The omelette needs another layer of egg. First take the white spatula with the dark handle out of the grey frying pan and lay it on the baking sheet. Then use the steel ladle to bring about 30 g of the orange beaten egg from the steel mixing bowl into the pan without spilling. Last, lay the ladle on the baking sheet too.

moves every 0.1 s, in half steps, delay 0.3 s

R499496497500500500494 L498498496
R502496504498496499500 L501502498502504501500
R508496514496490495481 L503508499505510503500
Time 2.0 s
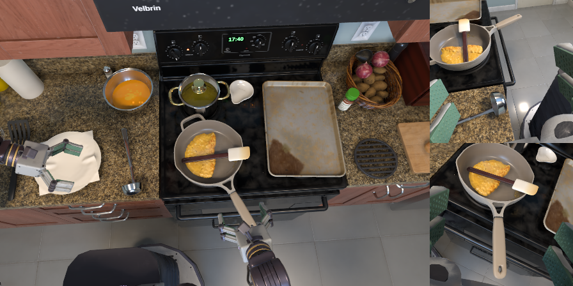C568 R521724282482567572596498527112e556758176 L400716315586550492504478402112e294755273

R517498530492482490500 L509518501509516508500
R527496543487474487475 L515526502512524510500
R535496557482464484500 L519534503517532515500
R539496569481456481475 L523542505520538517500
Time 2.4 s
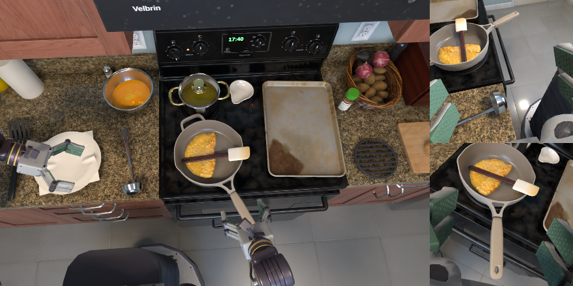C568 R523723286479570569594496534092e559754180 L401718315584553488498482402112e296756275

R534504578481452481500 L526550504523544519500
R521516584483448482487 L526554504525546520500
R499530589487446487500 L526554504526548523500
R478544595490444494500 L527554505526548523500e547466534
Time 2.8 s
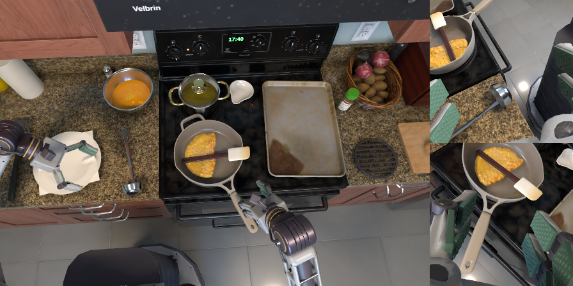C568 R531723300469581550578492562060e568742198 L406728316572565475472494404112e305755282

R462558594494444499500 L528554504527548521500e531442526
R448566590496446502500 L526554504527548521500e521426520
R439570587499450506500e489488600 L525554506527548521500e526422519
R435572584499452509497e483488603 L525554509527548521500e538434519
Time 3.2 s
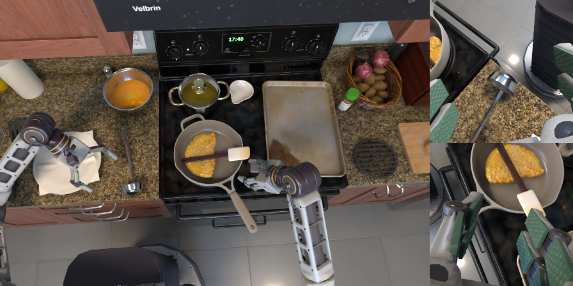C568 R529733321457586526546496589053e571735221 L413740318550580467440504420112e314748289

R439564578500456507500e476488598 L525548509525546520500e542440517
R446562568500460507500 L525550506523544519500e543454515
R456542551501470506500 L520540506521536516500e536458511
R469528535501480503500 L517532503518530513500e532468509
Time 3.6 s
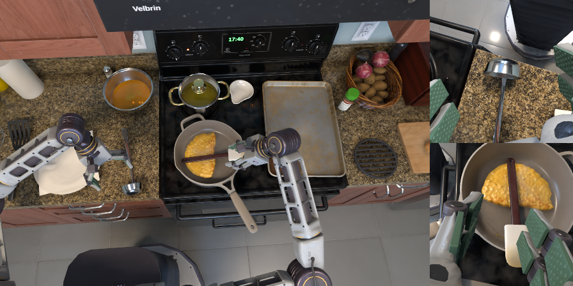C568 R517748339446584506511500599050e567733242 L419752320524592469415505448112e321733292

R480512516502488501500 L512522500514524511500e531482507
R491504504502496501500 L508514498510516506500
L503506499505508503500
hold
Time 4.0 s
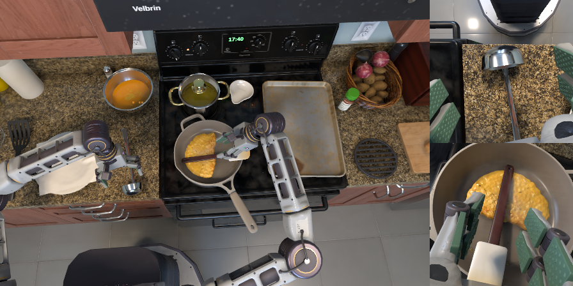C568 R510756348443582496493501600050e563733254 L423760321508597478405501470112e328726294

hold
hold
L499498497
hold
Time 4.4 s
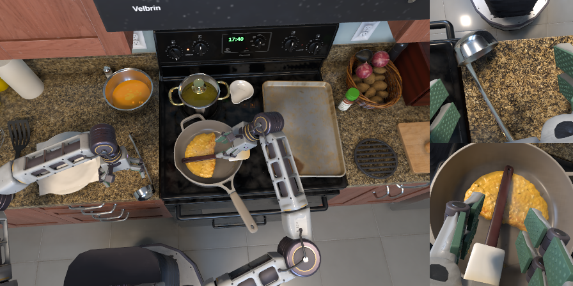C568 R510756348443582496494500600050e563734254 L423761322505598479404500473112e329726294

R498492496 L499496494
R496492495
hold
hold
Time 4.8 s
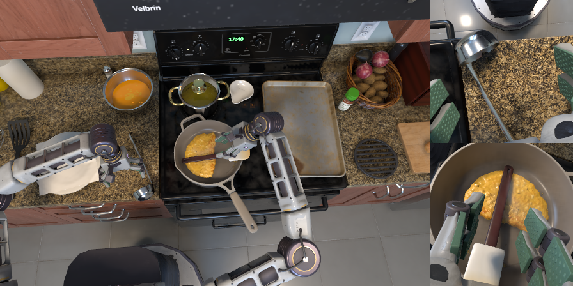C568 R510756348443582496494500600050e563734254 L424761321505598479404500473112e329726294

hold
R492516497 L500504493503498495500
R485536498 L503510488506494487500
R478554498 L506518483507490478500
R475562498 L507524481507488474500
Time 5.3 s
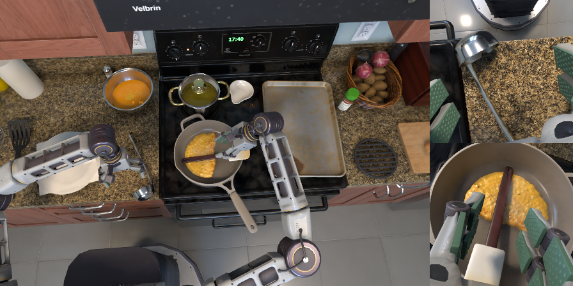C568 R510756348443582497494500600050e563734254 L424761321506598480404500473112e328727294

R477560495 L509528478509488470500
R486548496 L510530476510486469500
R490538496 L512528477510486469500
R492532497 L511528479507486469500
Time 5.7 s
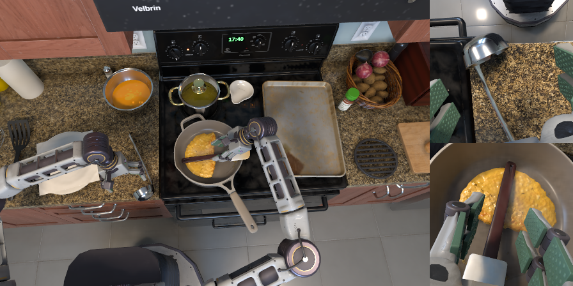C568 R505768348443582496494500600050e564736253 L425766318523596486407517467112e318734291

R496518500 L514534481507490474500
L520542484506492480500
R499496497 L525546490
L527546495500498496500
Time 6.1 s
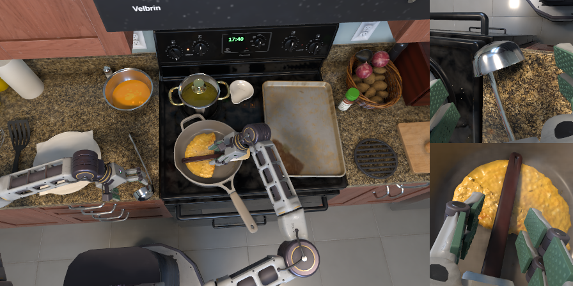C568 R503777348443582496494500600050e564738253 L428773313545589495417539459112e308743285

L525540497
L518532497
L508516498
hold
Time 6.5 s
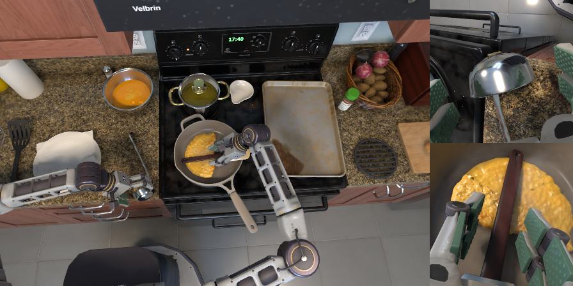C568 R504777348443582496494500600050e564738253 L434783312551586498422545458112e309749286

hold
R497496498500500500460 L497496498500500500460
R498498499500500500460 L498496499500500500460
R499498497500500500460 L498496499501500498460
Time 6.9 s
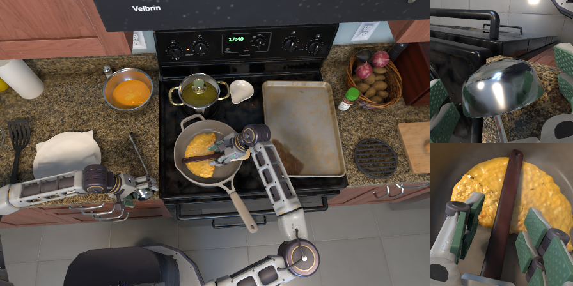C568 R503777348443582496494500600050e564738253 L436787312551586498422545458112e310750286

R499496497500500500465 L499498497501500498460
R498496496 L498498496500500500460
L498500496500500500490
L498500496500500500490
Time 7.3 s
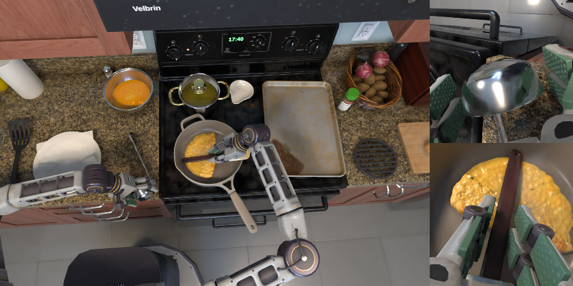C568 R504777348443582496494500600020e564738253 L436786312551586498422546458083e310750286

L499500497500500500490
hold
hold
hold
hold
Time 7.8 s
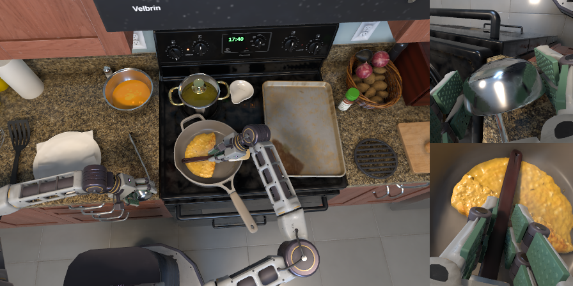C568 R503777348443582496494500600018e564738253 L436786312551586499422546458083e310750286

R498474499 L498476496
R498446499 L498454499499498502500
R497416498 L494442510498486503500
R501400498500502500500e492478516 L489446521496472507500e512460510
R520396506502510501500e495476508 L483460534493458512500e512456510
R545404514503520502500e499486506 L481474545489448514500e520458513
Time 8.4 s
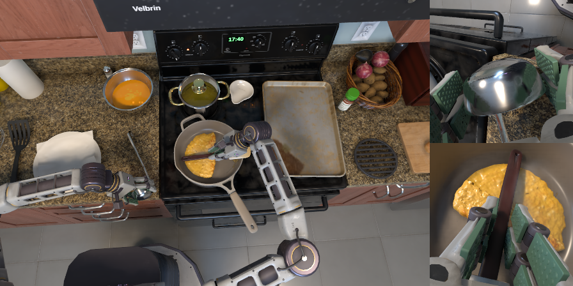C568 R504767348443582496494500600018e564736254 L435779313550587499423544454082e311746287

R578436523504534505500e506494483 L480482551486440515500
R603468532505546508500e512494470 L478482557483434515500
R620490535507552507500 L477488556482434514500
R623500537506554506500 L475488555481434512500
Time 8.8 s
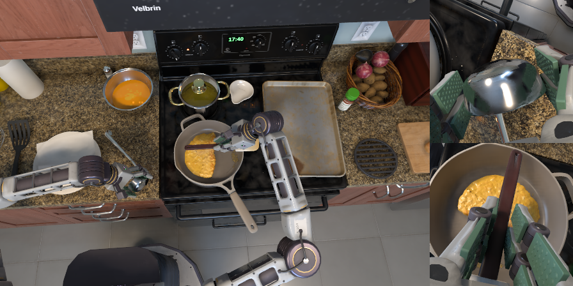C568 R513749351442581506508498600018e564733252 L432773322540591508442532425082e314737289

R623504537506556506500 L476490553480434509500
R622504539508556505500 L475494555480432506500
R623502537508556505500 L475498555479432503500
R623504537507556504500 L476496553478434501500
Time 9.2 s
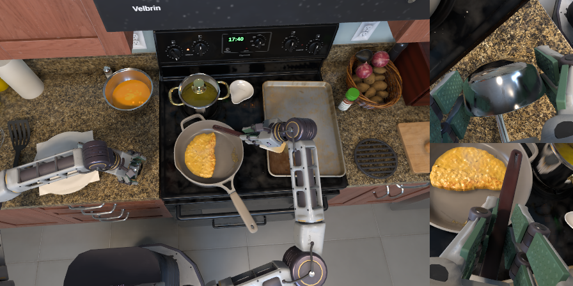C568 R539749359444577531546497589018e567734244 L428772335526596510483515403082e320732292

R625504538507556504500 L478494554479434496500
R625504538507556507500 L478494554478434493500
R623504537507556507500 L478496554480434490500
R623506537507556504500 L478496554481434488500
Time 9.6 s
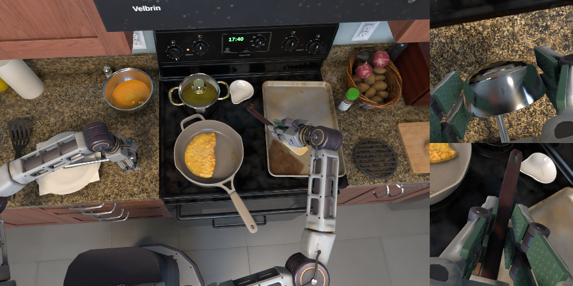C568 R566750368459573555577496563018e568735241 L423772347521598505532498405082e325731293

R620516535507554504500 L478496554482434487500
R614530534507550504500 L478496554485434483500
R593554528506538501500e488504535 L479500555486434482500
R566576523503524499500e488508535 L479502555489434479500
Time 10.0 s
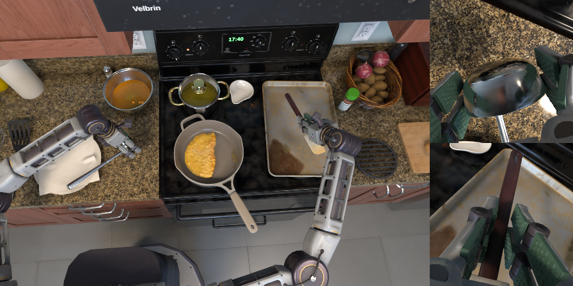C568 R593753376480568570596499528018e567735244 L419772360527596502572480434082e326733294

R543590515501512498500e490516531 L478508554492434479500
R524594508e488520530 L477512552494438480500
R511576505 L481514545496446481500
R505552503 L486510538499454483500
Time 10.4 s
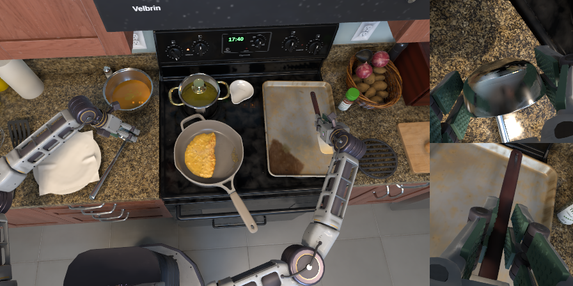C568 R609768382493566574600500509018e565737249 L415773372539592509591464478082e324735293

R503536499 L486512529499464487500
R499526497 L490514520499474490500
L494522510500484496500
R497502498 L496532502501492498500
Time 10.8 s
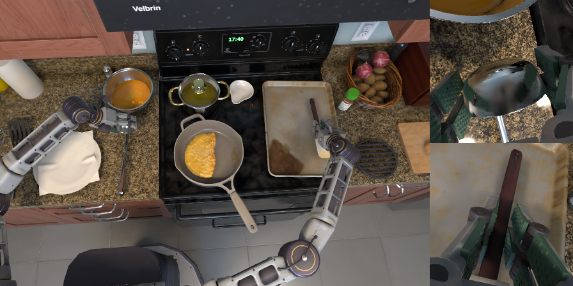C568 R612782383493566574600500509018e564740252 L412777381544587521588453511082e321739292

R497500498 L497534501e504514500
R497500498500500500524 L498532499498500499530e508510503
L498518499500500500500
hold
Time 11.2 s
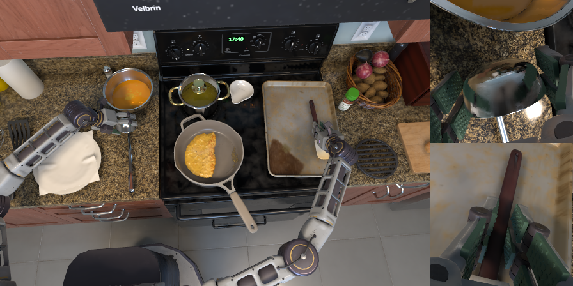C568 R611783383493566575600500509018e564741252 L412783383545586525585451518082e320742292

hold
hold
hold
hold
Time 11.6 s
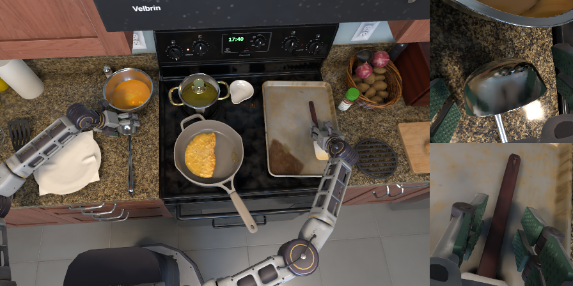C568 R612784383493566575600500509042e564740252 L412786383545586525585451518112e320742292

hold
hold
hold
L497496498
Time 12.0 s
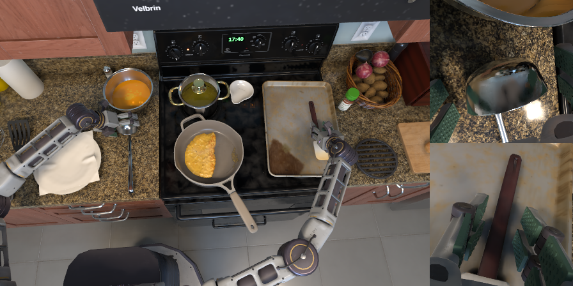C568 R612784383493566575600500509042e564741252 L411786383545586525585451518112e320742292

hold
hold
hold
hold
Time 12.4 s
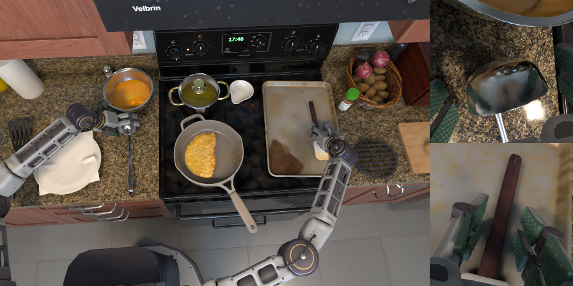C568 R612784383493566575600500509042e564741252 L411786383545586525585451518112e320742292

hold
hold
hold
hold
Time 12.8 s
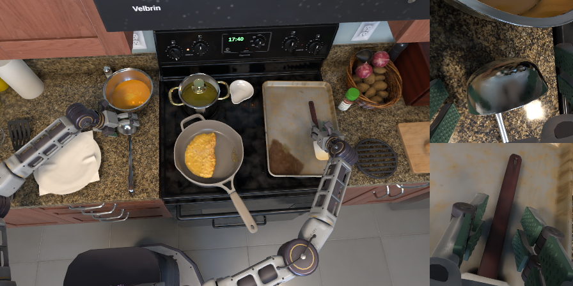C568 R612784383493566575600500509042e564741252 L411786383545586525585451518112e320742292

hold
hold
hold
hold
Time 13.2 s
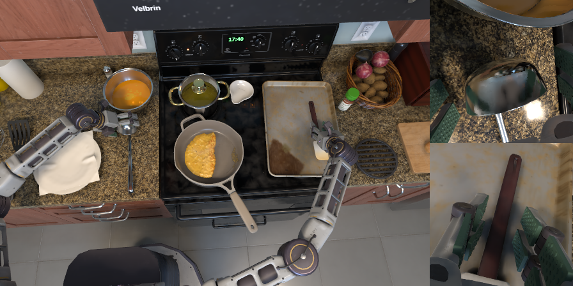C568 R612784383493566575600500509042e564741252 L411786383545586525585451518112e320742292

hold
hold
hold
R494476494 L489478491
